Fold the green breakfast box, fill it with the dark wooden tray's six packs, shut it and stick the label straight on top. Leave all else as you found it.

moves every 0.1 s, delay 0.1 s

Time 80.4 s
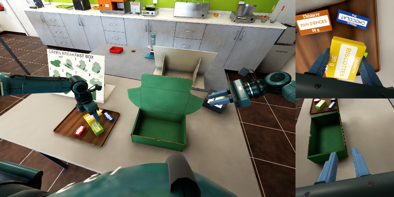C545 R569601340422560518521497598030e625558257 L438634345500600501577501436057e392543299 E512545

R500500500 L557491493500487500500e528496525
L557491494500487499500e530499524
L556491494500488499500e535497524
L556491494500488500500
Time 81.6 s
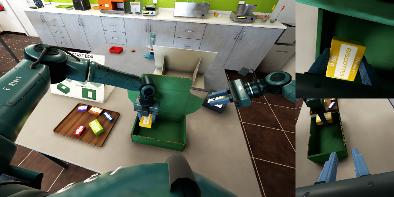C545 R569601340422560518521497598030e625557257 L503637337499600500598501480057e438550320 E512545

L498540500
L498522500501500500510
L499508501501500500509
hold
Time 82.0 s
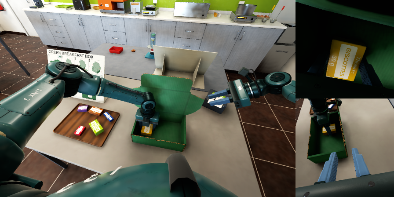C545 R569601340422560518521497598030e625558257 L503652337500600501598501480065e440557320 E512545

L500500500
hold
hold
L500479500
L500457500
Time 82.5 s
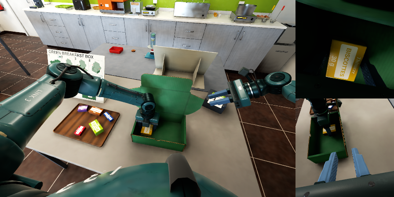C545 R569601340422560518521497598030e625558257 L503651337500600501598501480066e439556320 E512545

L500449500e490468503
L497453499499498500500
L477467500499491500500
L455483500500483500500
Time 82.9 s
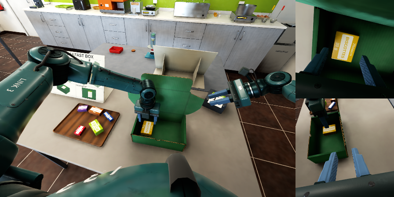C545 R569601340422560518521497598030e625557257 L501630337500600501598500483066e431543320 E512545

L440496500500478500500
L436503501499476500500e447496480
L436507500499475500500e449498476
L435507500500475500500e451500472
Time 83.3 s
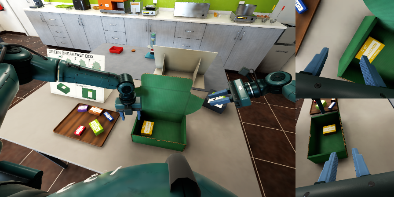C545 R569601340422560518521497598030e625558257 L475629338500600501599500516066e408542311 E512545

L434507500500475500500e454501468
L435506501500475500500e460501468
L435507501500475500500e464501466
L440506501500477500500
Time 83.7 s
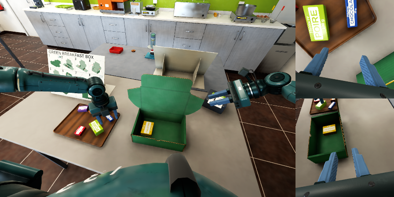C545 R569601340422560518521497598030e625558257 L446632338500600501585499552066e389542296 E512545

L463503500500486501500
L488502499499495501500
hold
L501500501
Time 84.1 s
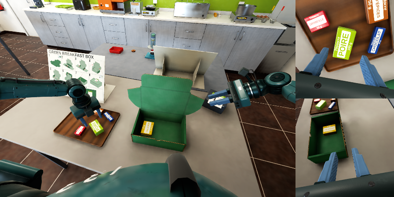C545 R569601340422560518521497598030e625558257 L433633338500600501575500567066e385543291 E512545

L500502501
L498513501
L496526501500499500500
L497533501
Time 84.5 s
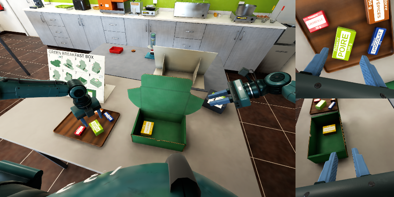C545 R569601340422560518521497598030e625558257 L432637339500600501575500567066e386545293 E512545

L498532500
L499524500
L499516500501500500500
L500508500
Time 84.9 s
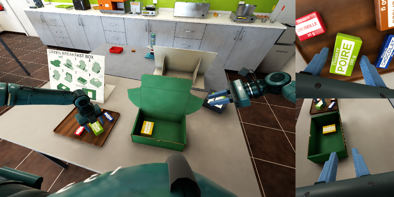C545 R569601340422560518521497598030e625558257 L432650339500600501574500567066e389549295 E512545

hold
hold
L500499500500500500495
hold
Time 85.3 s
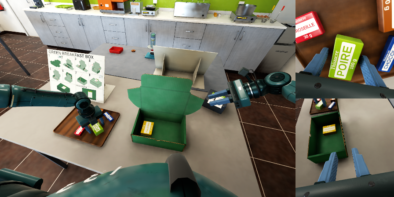C545 R569601340422560518521497598030e625558257 L432651339500600501574499567063e389550296 E512545

L500500500500500500495
L500500500500500500495
L500500500500500500495
L500500500500500500495
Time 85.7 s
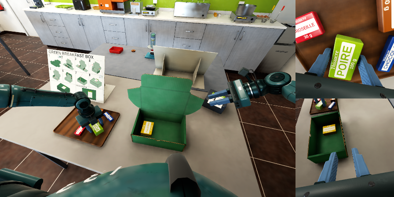C545 R569601340422560518521497598030e625558257 L432651339500600501574499567053e389550296 E512545

L500500500500500500495
L500500500500500500495
L500500500500500500495
L500500500500500500495
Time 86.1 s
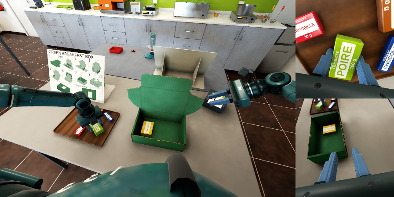C545 R569601340422560518521497598030e625558257 L432651339500600501574499567046e389550296 E512545

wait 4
L508477499500502500500e497489498
L519457499500505500500e496480498
L536459499500511500500
L550473497499516500500
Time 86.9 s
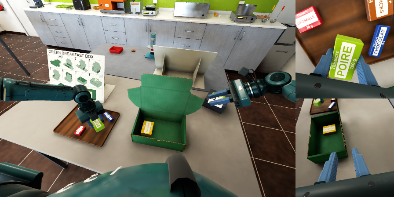C545 R569601341422560518521497598030e625557257 L440637338500600501580499561046e390543296 E512545

L558482498499518500500
L560485498500518500500
L560487497500519500500e539495529
L560488496500519500500e543496528
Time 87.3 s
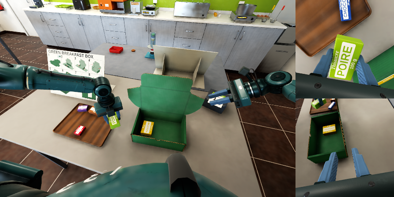C545 R569601340422560518521497598030e625557257 L466630337499600501593500536046e404542309 E512545

L560488498501518500500e546497525
L560489497500518500500e546497521
L560490497500518499500e549500518
L560490498500518500500e549501514
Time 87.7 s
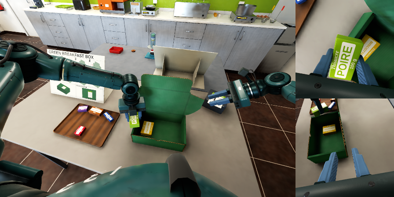C545 R569601340422560518521497598030e625558257 L492626335500600501600500509046e425541318 E512545

L561493498500519500500e554502511
L559500497500518500500e555504507
L544519498501513499500
L528539499501509499500
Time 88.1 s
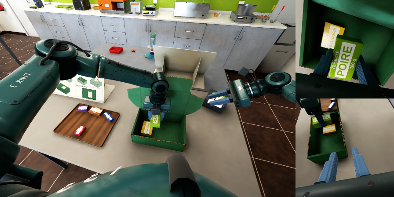C545 R569601340422560518521497598030e625558257 L516627334499600501599501484046e447544321 E512545

L512554500
L503557501
L498542501e508525495
L498523501500500500510e505511497
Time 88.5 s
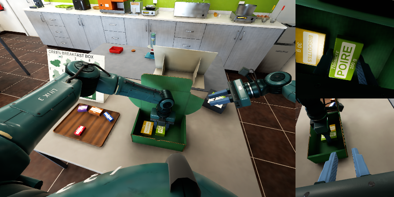C545 R569601340422560518521497598030e625558257 L520649334500600501598500480046e455558319 E512545

L498509501500500500509
hold
hold
hold
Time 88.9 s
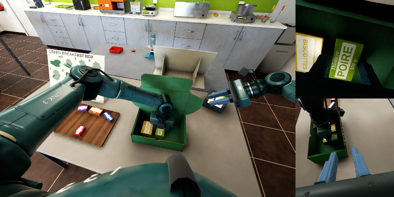C545 R569601340422560518521497598030e625558257 L520651334500600501598500480055e456559319 E512545

hold
L500480500
L500459500
L501451500
L497455499500499500500e489470504
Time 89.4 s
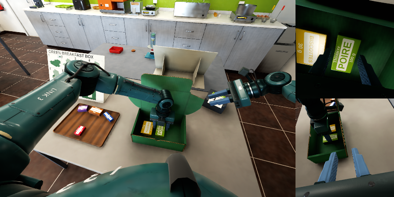C545 R569601340422560518521497598030e625558257 L520639334500600501598500480055e452551321 E512545

L478467501500492500500
L457481502500484500500
L444494503499479500500
L440501503499477500503e447494492
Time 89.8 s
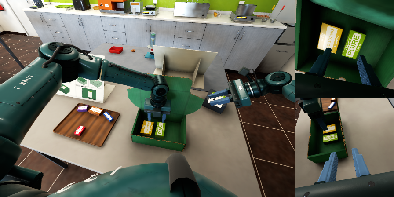C545 R569601340422560518521497598030e625557257 L507627335500600502600500496055e435543321 E512545

L439504503499476500500e447495488
L439503503500476500500e448496482
L438504503500476500500e450498479
L439504504500477500500e453499476
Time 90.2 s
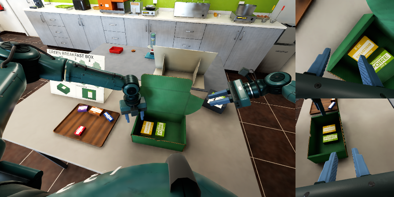C545 R569601340422560518521497598030e625558257 L480628336500600501595499532058e412541313 E512545

L440504508500477500500e457501474
L441504513499477500503e463502475
L443505522499476501500e473502479
L446505530500476501500e483502486
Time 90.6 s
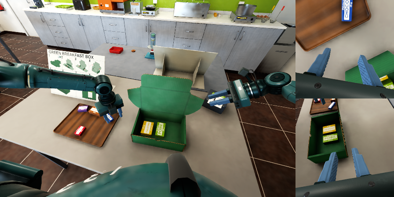C545 R569602340422560518521497598030e625558257 L454631341500600501578499563061e396542302 E512545

L451504538500476501500e493501493
L454502544500477500500
L456502546501477500500
L460502541501478501500
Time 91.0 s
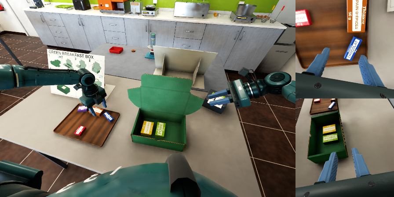C545 R569601340422560518521497598030e625558257 L433632358500600501550499587061e395544302 E512545

L476501525501487501500
L492500509
L500500501500500500500
hold
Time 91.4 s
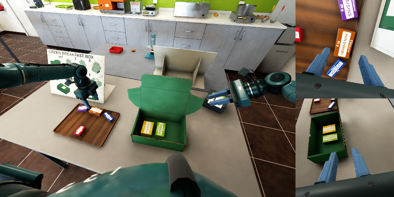C545 R569601340422560518521497598030e625558257 L424632367500600501535499594061e397546303 E512545

hold
L499514500500499500503
L498528499
L498533499500499501500
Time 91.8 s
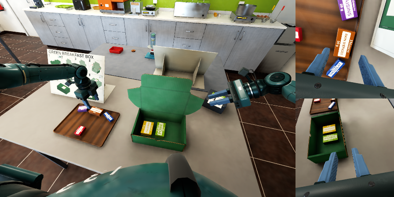C545 R569601340422560518521497598030e625558257 L424636367500600501534499594064e398549304 E512545

L499531500e511513507
L499524500
L500516500
L500508500
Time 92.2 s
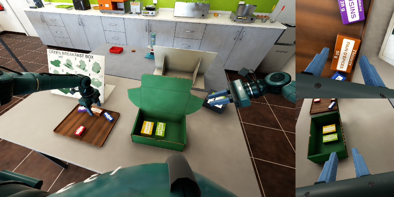C545 R569601340422560518521497598030e625558257 L423648367499600500534500594064e402554306 E512545

hold
hold
L500500500500500500495
hold
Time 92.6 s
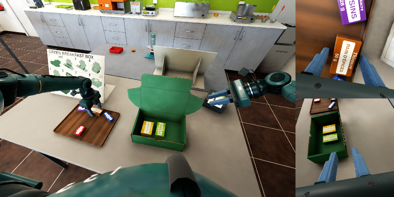C545 R569601340422560518521497598030e625558257 L424650367500600501534499594064e402554306 E512545

hold
L499500499500500500495
hold
L500500500500500500495
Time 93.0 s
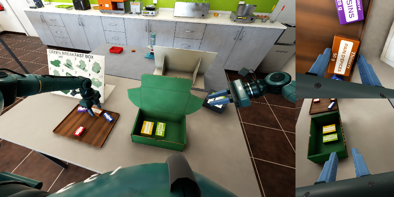C545 R569601340422560518521497598030e625558257 L423650367500600501534499594054e402554306 E512545

hold
L500500500500500500495
hold
L500501500500500500495
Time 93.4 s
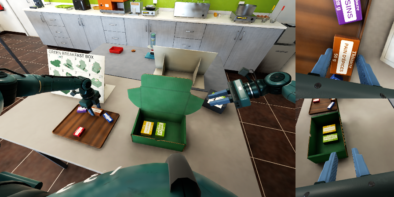C545 R569601340422560518521497598030e625558257 L423649367500600501533499594046e402554306 E512545

hold
L501501500500501500495
hold
hold
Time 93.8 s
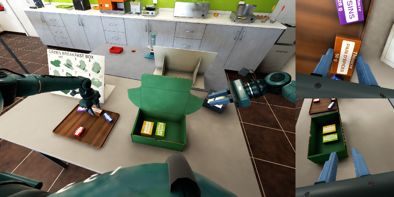C545 R569601340422560518521497598030e625558257 L423649367500600501533499594045e402554306 E512545

L506479496500502500505
L514459489500506500500
L527463478500511500500e485477491
L538479467499516499500e491483494
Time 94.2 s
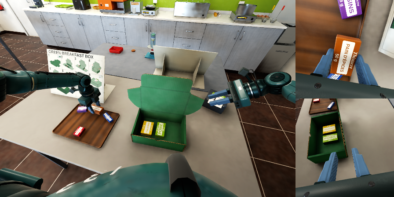C545 R569601340422560518521497598030e625558257 L427639364499600502539499592045e397547303 E512545

L543487463499519499500
L545488463499520500500
L545489462500519500500
L546489464500519500500e508494508
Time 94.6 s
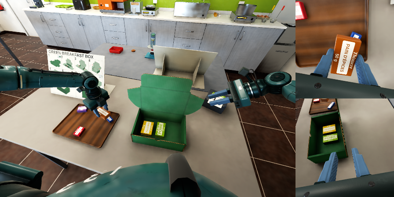C545 R569601340422560518521497598030e625558257 L446633348499600501564499577045e396543302 E512545

L549491471499520500500e519495515
L553492478499520500500e528496521
L556493484499519500500e534498523
L557494488500519499500e540497523
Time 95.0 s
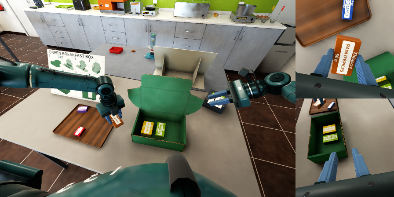C545 R569602340422560518521497598030e625558257 L468629336499600501584500555045e407542311 E512545

L557495491500519500500
L557494494500519500500
L558495496500519500500
L557496499500520500500e551502512
